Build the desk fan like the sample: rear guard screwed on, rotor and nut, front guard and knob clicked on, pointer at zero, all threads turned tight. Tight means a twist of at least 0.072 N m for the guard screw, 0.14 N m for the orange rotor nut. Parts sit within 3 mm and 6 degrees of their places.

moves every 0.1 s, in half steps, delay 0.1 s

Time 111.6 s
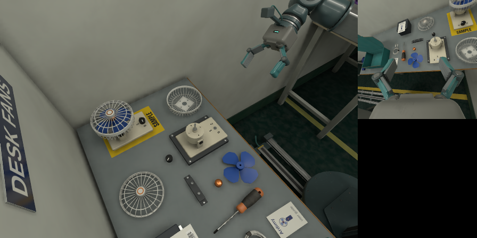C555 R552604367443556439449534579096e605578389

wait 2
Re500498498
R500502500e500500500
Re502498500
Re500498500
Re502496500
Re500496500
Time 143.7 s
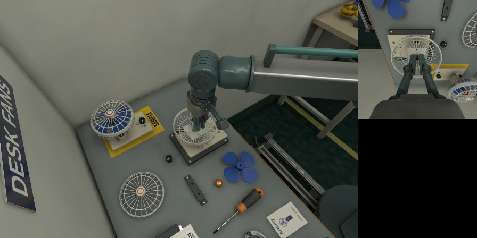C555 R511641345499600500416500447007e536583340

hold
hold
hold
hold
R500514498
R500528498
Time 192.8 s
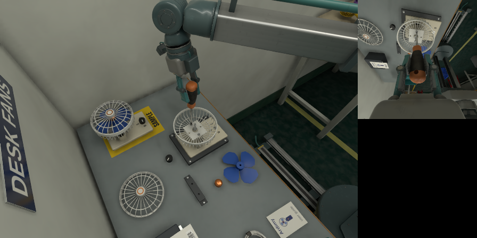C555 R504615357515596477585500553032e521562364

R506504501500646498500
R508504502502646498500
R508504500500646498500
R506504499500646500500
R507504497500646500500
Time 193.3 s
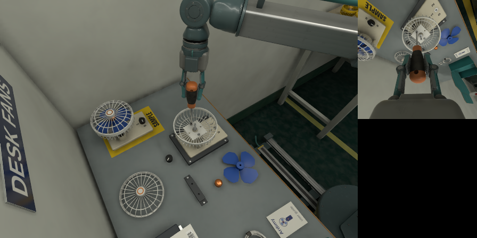C555 R506615357489596475590499457032e537562363

R505504495500646498500
R503504494500646498500
R503504494500646498500
R501506494502646500500
R501506494502646500500
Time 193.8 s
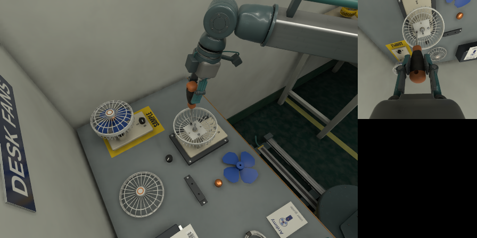C555 R506615356473596495512498401032e546562351

R499506494502644500500
R497506495500644498500
R495506495500646498500
R494506497500646498500
R494506497502646498500
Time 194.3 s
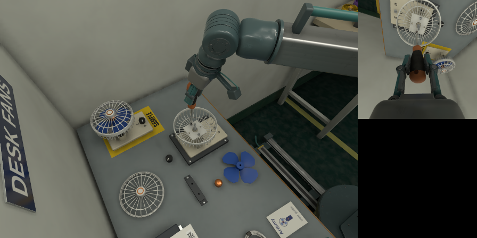C555 R506615354482596519423498436032e539562338

R494506499502646498500
R494506499502646498500
R494506501502646498500
R493506503502646498500
R493506503500646498500
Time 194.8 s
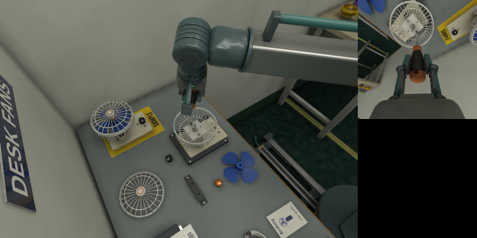C555 R505615354507596525405499531032e524562336

R493506505500646498500
R495506505500646498500
R495506507500646498500
R497504506502622498500
R497504504502580498500
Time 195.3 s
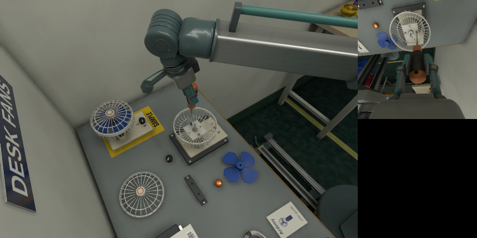C555 R504615355526596507475500597032e513562348

hold
hold
hold
hold
hold
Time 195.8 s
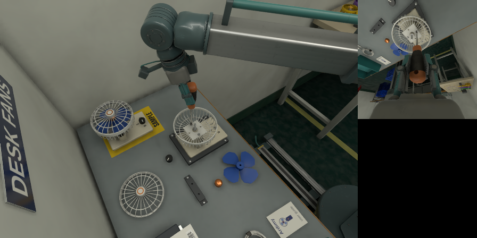C555 R503615355527596501500499600032e512562350

R500496502500496500500
R500486500500484500500
R502486498500446500500
R503488494502406500500
R505494493502374500500
